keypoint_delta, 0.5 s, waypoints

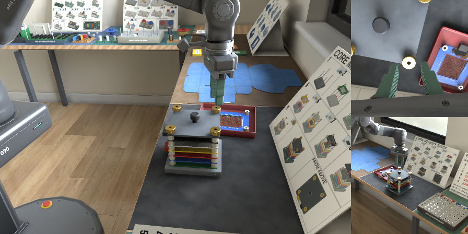R 95 332 668, 0 100 0, -15 0 99, 35. Base. Camera 1241, -2 50 86, 100 4 0

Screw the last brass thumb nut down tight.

R500530500 B500500500
